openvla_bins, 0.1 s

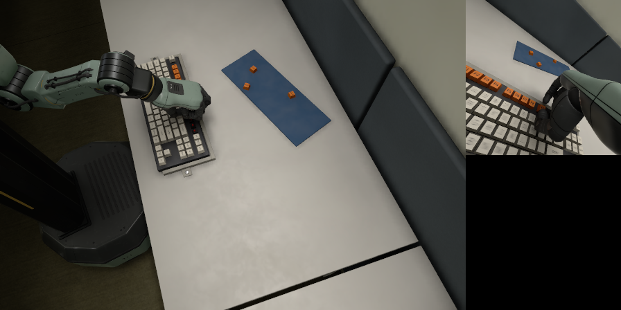R -118 -115 942, 5 44 90, 98 -19 4, 6, tips 22 38 129, 24 74 131, 8 52 82, -14 49 73. Camera 1620, -5 -44 -90

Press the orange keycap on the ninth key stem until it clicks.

128 128 128 128 128 128 14 128 129 128 128 128 128 127 128 131 128 128 128
